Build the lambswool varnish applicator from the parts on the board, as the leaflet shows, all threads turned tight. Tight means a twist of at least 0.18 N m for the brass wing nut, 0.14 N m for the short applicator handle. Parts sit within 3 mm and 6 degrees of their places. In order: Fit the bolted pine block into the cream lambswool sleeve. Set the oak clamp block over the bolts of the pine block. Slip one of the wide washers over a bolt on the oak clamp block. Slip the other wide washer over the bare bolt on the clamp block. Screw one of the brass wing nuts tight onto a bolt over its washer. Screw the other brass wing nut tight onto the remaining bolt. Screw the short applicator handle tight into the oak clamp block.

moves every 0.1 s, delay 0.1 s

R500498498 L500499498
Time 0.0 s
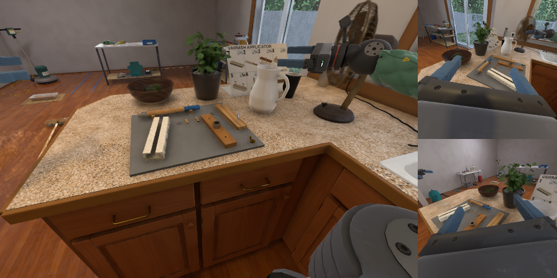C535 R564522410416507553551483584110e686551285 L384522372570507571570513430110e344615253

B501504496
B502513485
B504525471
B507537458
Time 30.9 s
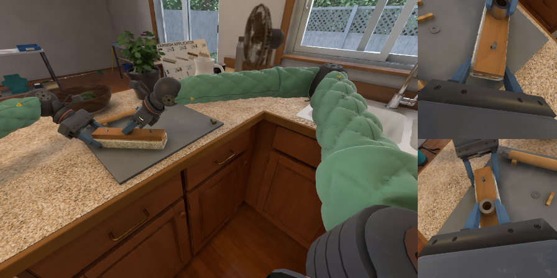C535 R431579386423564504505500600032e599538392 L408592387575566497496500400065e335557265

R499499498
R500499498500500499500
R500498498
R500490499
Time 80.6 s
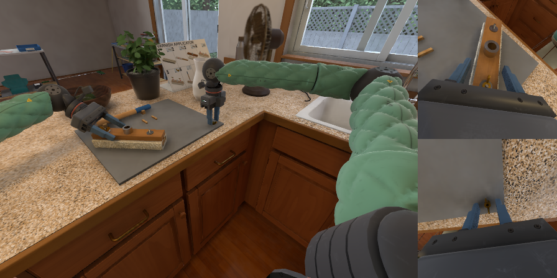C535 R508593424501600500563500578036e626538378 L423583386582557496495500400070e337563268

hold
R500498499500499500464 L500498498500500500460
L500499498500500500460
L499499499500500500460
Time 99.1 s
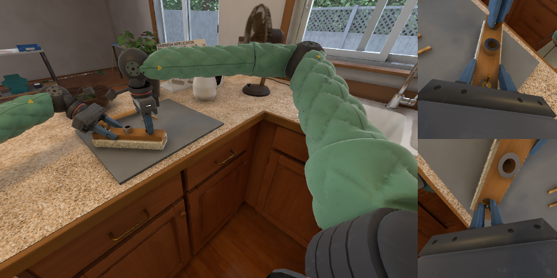C535 R452579384500600500454500589014e578523396 L424583386582557495494500400048e338563269

R500499498500551500500
R500499499500553500500e495495500
R500499499500552500500
R500499498500551500500
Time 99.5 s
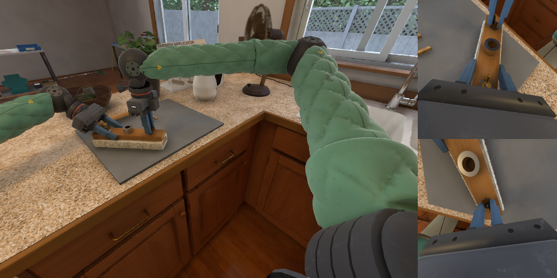C535 R452580384500600499529501596014e578520395 L424584386582557495494500400048e338563269

R500499499500552500500e494494499
R500499499500551499500
R500499498500548499529
R500499499500531500500
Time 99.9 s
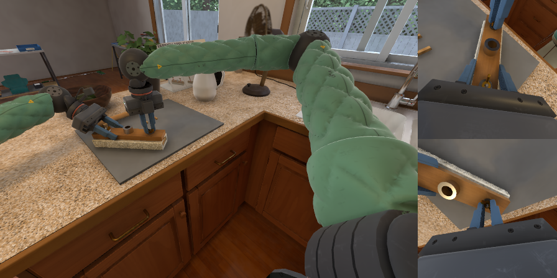C535 R452579384500600499591500541014e578515394 L424584386582558495494500400048e338563269

hold
hold
R500497498500496499500
R499498498501478499500e493504503
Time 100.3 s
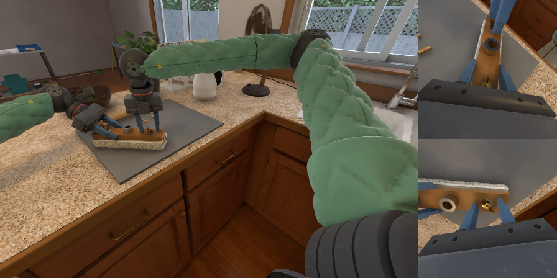C535 R452580384499600499597501524043e578515393 L424584386582558495494500400048e338563269

R499498498501457500500
R500498498500448500500e495511504
R501499499500446500500
R500499499500446500500e495512504
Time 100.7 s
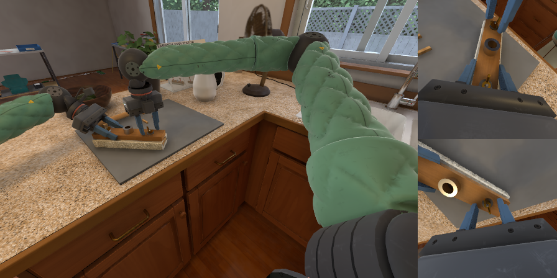C535 R452580384500600500571500570043e578517394 L424584386582558495494500400048e338563269

R499499499500445500500
R499498498500446500500e494511504
R500499498500447500500
R500498499500446500500e495509503
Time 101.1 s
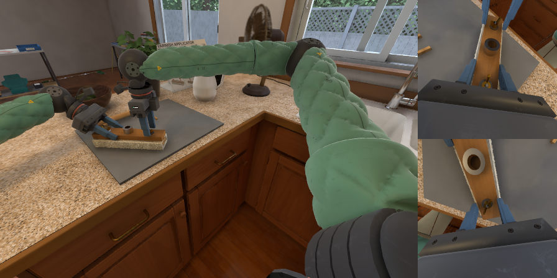C535 R452580384500600500498500600043e578522395 L424584386582558495494500400048e338563269

R500499499500446500500
R500498498500445500500e495510503
R500499498500445500500
R500498499500446500500e494510503
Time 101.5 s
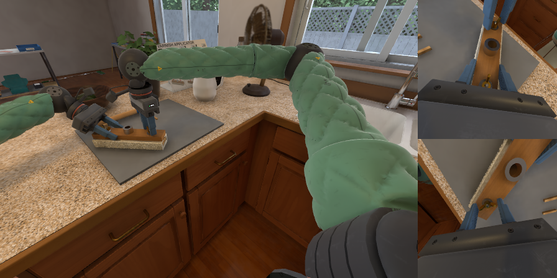C535 R452580384500600500426500567043e578525396 L424584386582558495494500400048e338563269

R499498499500446500500
R499498499500445500500e494507502
R500499498500460500500
R500498498500482500500
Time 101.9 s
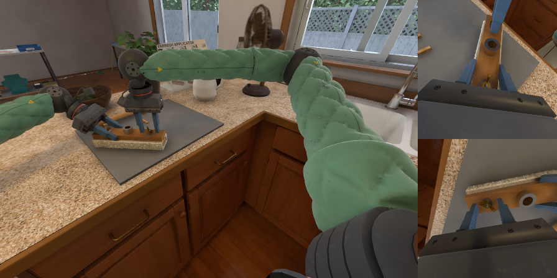C535 R452580384500600500400500492043e577527396 L424584386582558495494500400048e338563269

hold
R500499499
hold
hold
R500498498501500500467
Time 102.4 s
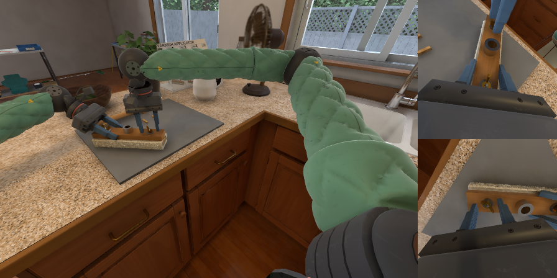C535 R452579384500600500403500477043e577528396 L424583386582558495494500400048e338563269

hold
R500499499500500500500
R500499499
hold
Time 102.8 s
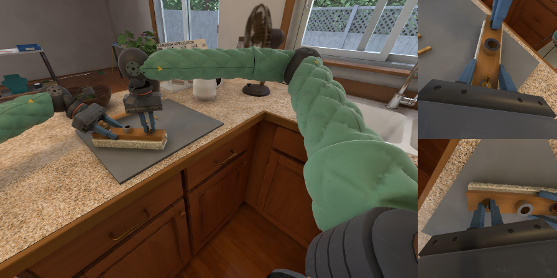C535 R452579384500600500403500476014e578528396 L424583386582557495494500400048e338563269

R500499499500513500500
R500499499500534500500
R500499499500547499500e495497501
R500499499500550499500
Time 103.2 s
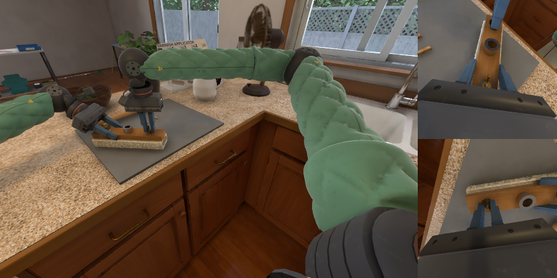C535 R452579384500600500401500517015e578527396 L424584386582558495494500400048e338563269

R500499499500543500500
R501499499500529500500e496497500
R501499499500520500500
R501499498501518499500
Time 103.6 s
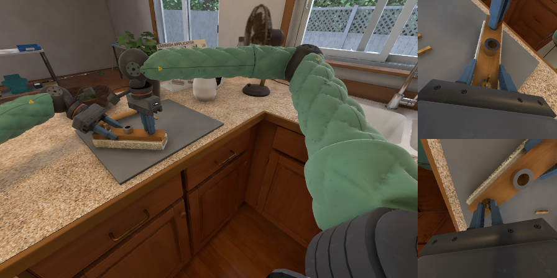C535 R452580384500600500418500558015e578525396 L424584386582558495494500400048e338563269

R501499498500518499500
R501499498500517500500
R501499499500516500500
R501499499500514499500
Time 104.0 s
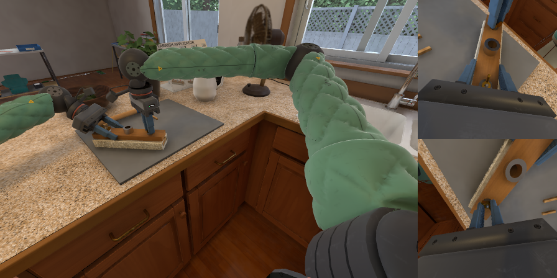C535 R452580384500600500437500578016e578524396 L424584386582558495494500400048e338563269

R501499499500512499500
R501499499500511500500
R501499499500511500500
R501499499500511499500e494499501
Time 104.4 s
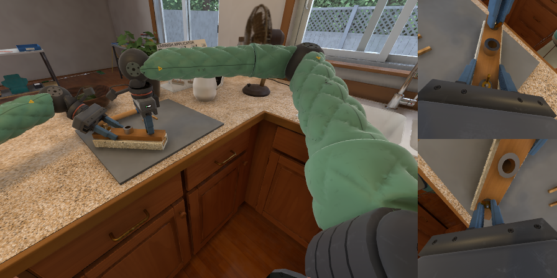C535 R452580384500600500448500586016e578524396 L424584386582558495494500400048e338563269

R501499498500511499500
R501499498500511500500
R501499498500511500500
R501499498500512499500
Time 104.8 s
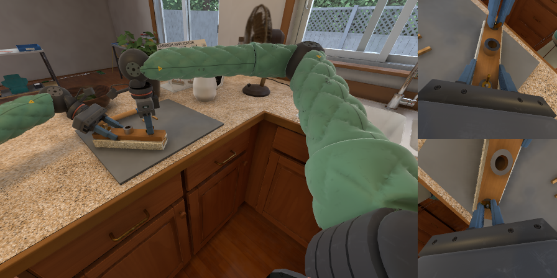C535 R452580384500600500463500593016e578523395 L424584386582558495494500400048e338563269

R501499498500512499500
R501499498500511500500
R501499498500511500500
R501499498500511499500e494499501
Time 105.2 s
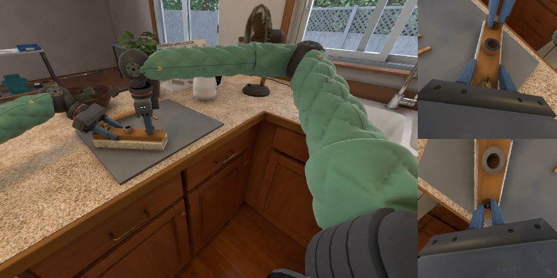C535 R452580384500600500476500597016e578523395 L424584386582558495494500400048e338563269

R501499498500511499500
R500499498500512500500
R500499499500497500500 L500499498500500500500
hold
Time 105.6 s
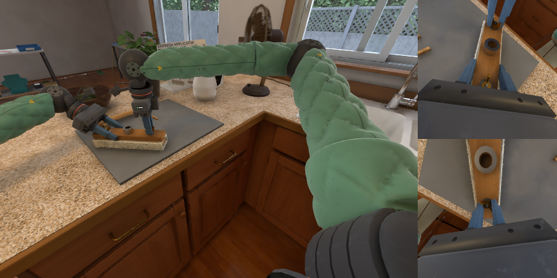C535 R452580384500600500486500599019e578522395 L424584386582558495493500400048e338563269

hold
hold
R499498498500502500493
R499498498500508500500
R499498498500519500500
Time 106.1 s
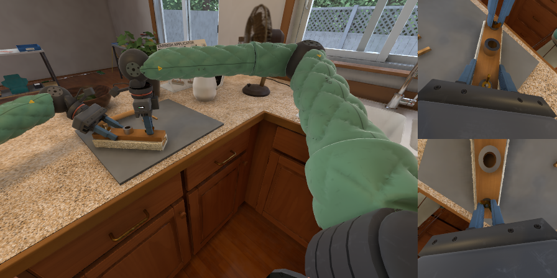C535 R452580384500600500480500598017e578523395 L424584386582557494493500400048e338563269

R499498499501529500500
R500499499500498500500 L500499498500500500500
hold
hold
